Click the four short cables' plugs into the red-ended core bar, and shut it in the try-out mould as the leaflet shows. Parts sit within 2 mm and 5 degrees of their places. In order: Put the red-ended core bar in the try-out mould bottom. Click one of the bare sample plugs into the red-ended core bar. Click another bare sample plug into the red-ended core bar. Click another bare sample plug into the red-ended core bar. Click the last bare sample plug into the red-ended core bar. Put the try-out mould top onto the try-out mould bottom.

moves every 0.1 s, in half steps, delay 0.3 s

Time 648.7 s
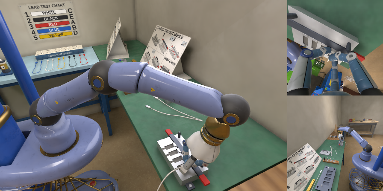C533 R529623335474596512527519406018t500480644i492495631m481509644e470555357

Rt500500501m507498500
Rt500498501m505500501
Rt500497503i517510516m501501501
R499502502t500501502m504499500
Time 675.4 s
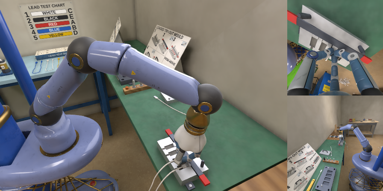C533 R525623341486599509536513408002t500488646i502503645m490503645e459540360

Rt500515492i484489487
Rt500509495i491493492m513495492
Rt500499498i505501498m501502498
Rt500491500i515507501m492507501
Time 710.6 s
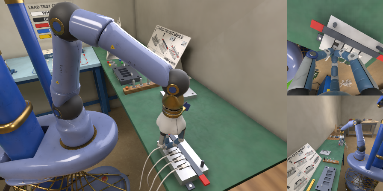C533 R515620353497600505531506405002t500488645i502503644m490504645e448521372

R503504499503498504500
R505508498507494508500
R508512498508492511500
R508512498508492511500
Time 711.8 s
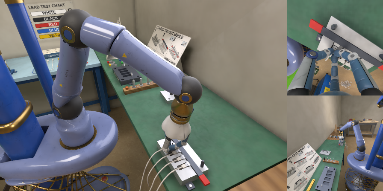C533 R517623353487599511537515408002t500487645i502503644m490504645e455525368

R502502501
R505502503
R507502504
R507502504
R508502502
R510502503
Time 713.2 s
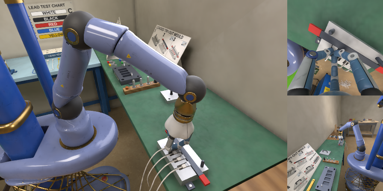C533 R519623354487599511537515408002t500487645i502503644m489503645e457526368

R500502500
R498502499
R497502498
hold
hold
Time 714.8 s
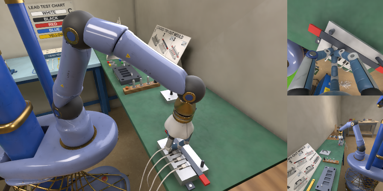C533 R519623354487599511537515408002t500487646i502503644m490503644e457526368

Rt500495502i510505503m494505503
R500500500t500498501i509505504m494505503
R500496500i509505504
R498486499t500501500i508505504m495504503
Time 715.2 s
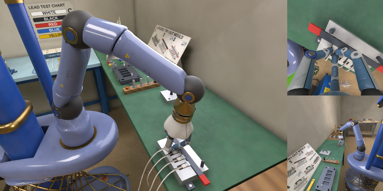C533 R519623354487599511537515408010t500484646i509505644m489506645e457525368

R497470496i508505503m496502502
R496456495i505504502m500499500
R495448497i498499500m502498499
R498460499i496498499
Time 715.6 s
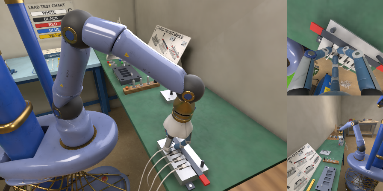C533 R518621354487599511537515408022t500483647i517509647m483510648e455524369

Rm502499499
R500498500
Ri498499499
hold
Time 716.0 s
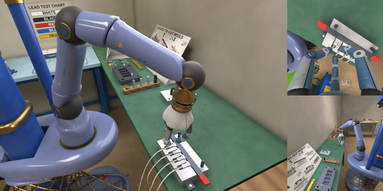C533 R517612353488599511537515408021t500483647i517510648m484509647e452523370

R501494507498502495500t500494500i504502500m496502500
R504486518495502488500t500493500i506504500m494503500
R505472537490502476500
R507456557486502463500
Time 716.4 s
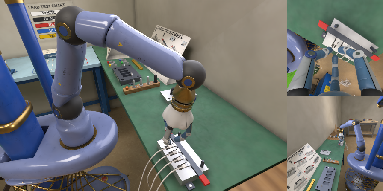C533 R518611353489599511537514408020t500482647i515509647m484509647e451522370

R509446578487502454500
R515444597491504450500i501500500
R519452611499504449500
R519460618506502453500
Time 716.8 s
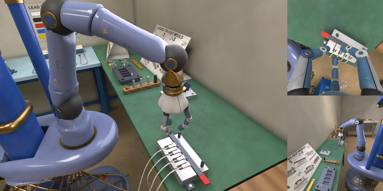C533 R520603365514599502536497407032t500476647i521512647m479512647e435516381

R521472624511500463500
R524482625513500473500
R528494627510500485500
R527506629508500498500
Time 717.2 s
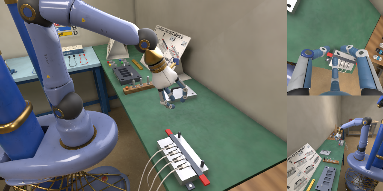C533 R525594390546589503531487406033t500476647i521512647m479512647e418515389

R527516629503502511500
R529522626497502521500
R529524621489504528500
R527524613476508530500
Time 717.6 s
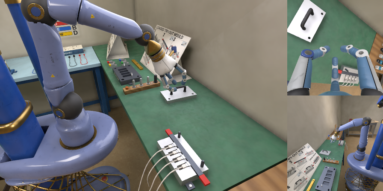C533 R530595418548587506529490405033t500476647i521512647m479512647e427515389

R524526600466508532500
R520528584462508532500
R515532563464508528500
R510532540471506518500
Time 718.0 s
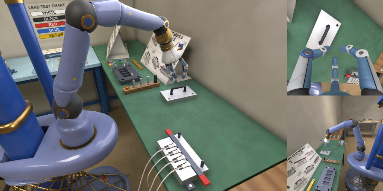C533 R535599440530595492528483406033t500476647i521512647m479512647e451521391

R505526519483504511500
R503518504
R502512497
hold
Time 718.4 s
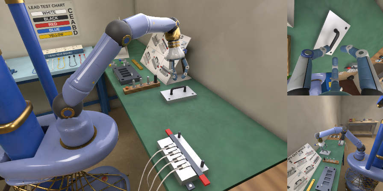C533 R537606451512594469528467410033t500476647i521512647m479512647e474539410

hold
R501500498
R501510494
R503524490
R505536487
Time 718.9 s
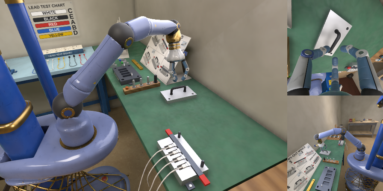C533 R537608451511594467528466410033t500476647i521512647m479512647e476541412

R504542484e512506486
R503540486
R505534487
R502526492
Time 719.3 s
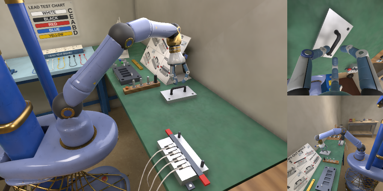C533 R538614449511594467528465410033t500476647i521512647m479512647e477542410

R501518494
R500508496
hold
hold
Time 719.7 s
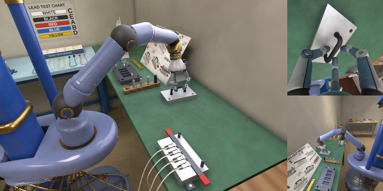C533 R539620446511594467528466410033t500476647i521512647m479512647e478543409

hold
R501500498t500506500i495497500m505497500
R501502498
Rt500506500i495497500m505497500
Rt500506500i495497500m505497500
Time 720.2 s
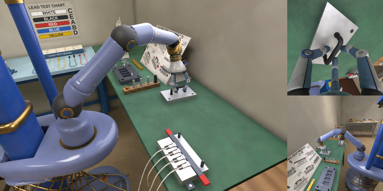C533 R539621446511594467528466410032t500476647i521512647m479512647e478543409

Rt500506500i495497500m505497500
Rt500506500i495497500m505497500
Rt500506499i494497499m505497499
Rt500501499i494497499m506497499
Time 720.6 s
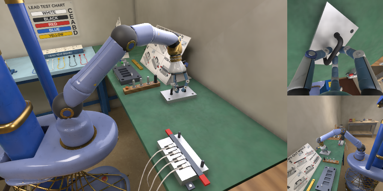C533 R539622446511594467528466410016t500485647i514508647m486508647e478543409

Ri495497500
Ri496498500m504498500
Ri496497500m504498500
Ri498499500m502499500
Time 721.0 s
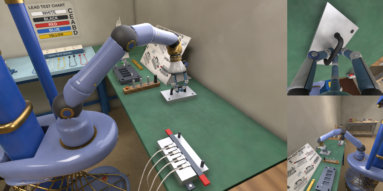C533 R539622446511594467528466410006t500488647i509505647m491505646e478543409

Rt500507497i491495495m508496495
Rt500516491i481490485m518490486
Rt500524485i471484474m527485475
Rt500524484i471485473m529486474
hold
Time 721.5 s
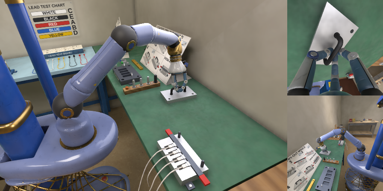C533 R539622446511594467528466410000t500489646i505501646m494501645e478543409

Rm528487476
hold
hold
R500494500
R499492502
hold
R498492499
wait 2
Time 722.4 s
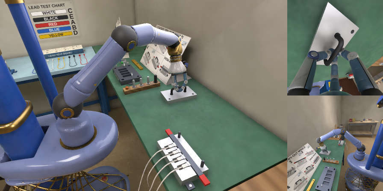C533 R539622446511594467528466410000t500490645i505500645m495500644e478543409

R499486502
R499476502
R497462501
R497446498500498500500
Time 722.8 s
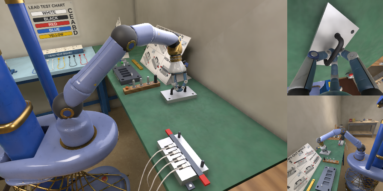C533 R539622446511594467528466410000t500490645i505500645m495500644e478543409

R497434489501494503500
R497430476503488504500
R496434454504476505500
R492438436503466506500
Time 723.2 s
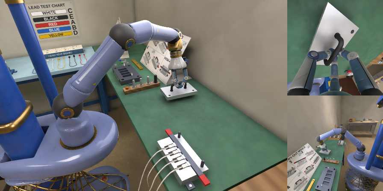C533 R539615446511594467529465411000t500490645i505500645m495500644e477541408

R490444419505458507500e456452427
R489454409506452510500
R487462399505448507500
R488466397503446506500
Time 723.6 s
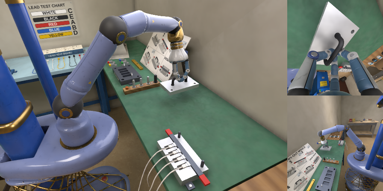C533 R538601437513595472545469416000t500490645i505500645m495500644e470533400

R488470397503444506500
R488476397504446505500
R487484395503446502500
R487492395502444501500
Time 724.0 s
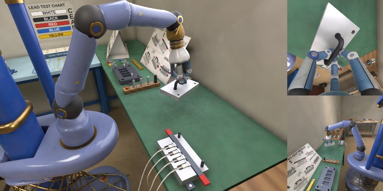C533 R536593413518597483578475443000t500490645i505500645m495500644e453521383

R489502396500442500500
R489510396501444498500
R488512397500446496500
R486512396498448495500e484500471
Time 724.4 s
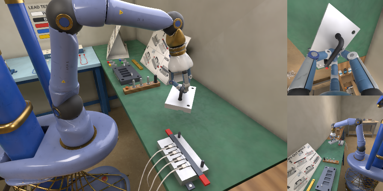C533 R534592394522597493594477473000t500490645i505500645m495500644e442518379

R487510399501454494500e491502463
R488508402501462494500e496506461
R488510414501470494500e499508461
R491512429503478495500e501508462
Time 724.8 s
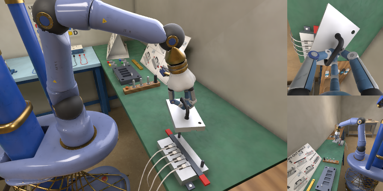C533 R532595372526596504596473513000t500490645i505500645m495500644e436517375

R493518450502486497500
R495520472
R497516489500498500500
R498510499
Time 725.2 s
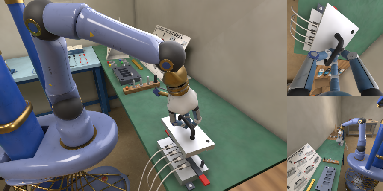C533 R530598353529595513589468533000t500490645i505500645m495500644e436519366

hold
hold
R498494499
R498496499
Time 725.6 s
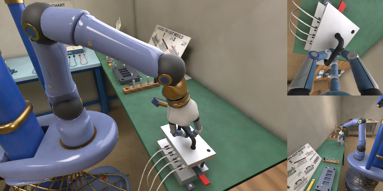C533 R530603349530594514587467536000t500490645i505500645m495500644e437520362

hold
R495498497
R491502495
R488506493
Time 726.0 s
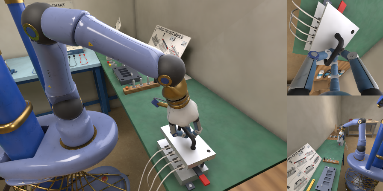C533 R530603349530594514587467536000t500490645i505500645m495500644e437520362

R484508491
R488510493
R493510496
R496510500501498503500
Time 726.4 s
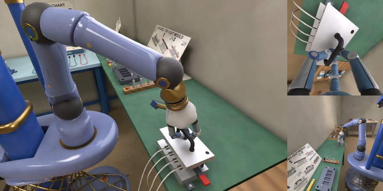C533 R528605348530594514587467536000t500490645i505500645m495500644e436519362

R497510501
R498510499
R498510499
R500512500499500502500
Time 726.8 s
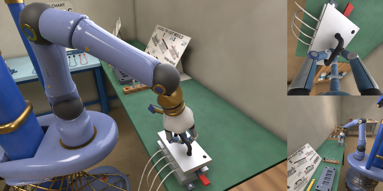C533 R527608348529595515587467536000t500490645i505500645m495500644e436520361

R500512500
R500510500
R498506499
R497506501
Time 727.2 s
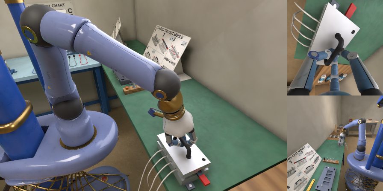C533 R527612348528595515587468537000t500490645i505500645m495500644e437521360

R498506499
R498502499498500499500
R498502499
R498502499500500500500
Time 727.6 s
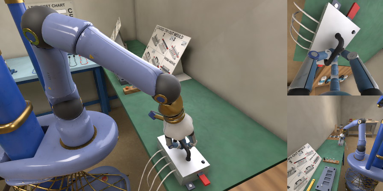C533 R527615348528595515587468537000t500490645i505500645m495500644e438521359

hold
hold
R498496499
hold
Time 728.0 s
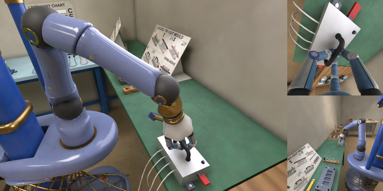C533 R527615348529595514587468537000t500491645i505501645m495501644e438521359

R500496500m528486476
hold
R498496499
hold
Rm527486476
Rt500521486i473486475
Rm526486476
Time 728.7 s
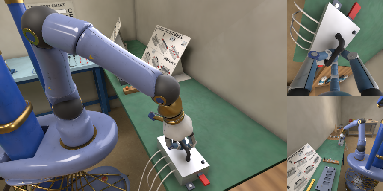C533 R527615348529595514587468537000t500491645i505501645m495501644e438521359

R500500500t500516488i478488479m521489480
Rt500502496i496498493m504498493
Rt500486501i515509501m485509501
Rt500481503i521512503m479512504
Rt500484503
Ri511506502m490506502
Rt500499500i503502500
